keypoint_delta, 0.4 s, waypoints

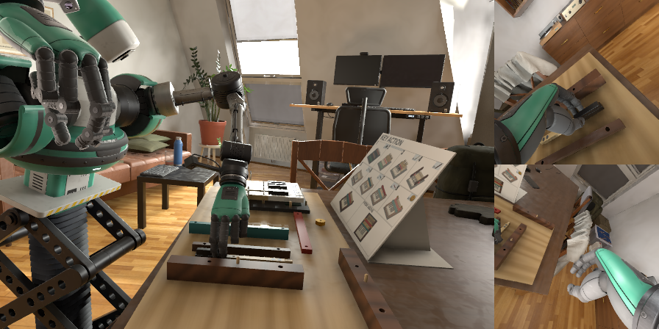R -192 50 367, 1 100 0, 95 -1 -30, 21, tips 15 29 125, 24 65 126, 7 65 126, -10 40 66, -21 39 60. L -39 314 632, 0 100 -6, 4 6 100, 9, tips 15 -34 125, 24 -58 126, 6 -58 126, -10 -40 66, -21 -39 59. Base. Camera 352, 1 20 98, 100 -5 0

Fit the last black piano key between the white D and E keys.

R500500500496500501505500498t500500500i500500500r500500499l499500500 L500490500500500491501501510t502482494i498508497m500506497r500500496l500500497 B500500500
